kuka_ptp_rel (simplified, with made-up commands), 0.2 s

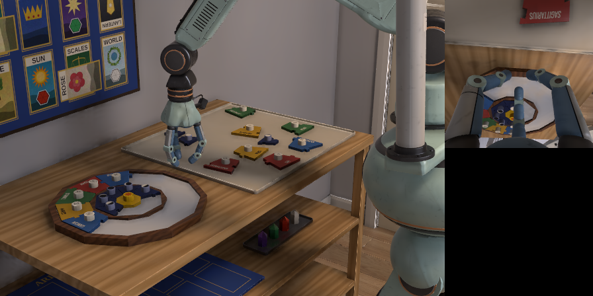R joints -24 48 92 -2 35 -129, 492 228 65, 0 2 -100, -90 43 1, 30, tips 0 -23 147, 20 11 147, -20 12 147. Torso joints 310. Base. Camera -548 1357 707, 58 -72 -37, -78 -62 -1

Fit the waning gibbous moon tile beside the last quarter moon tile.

PTP_REL {A1 5.36, A2 -2.62, A3 5.88, A4 0.26, A5 -3.62, A6 -4.64}
GRIP(30.6)
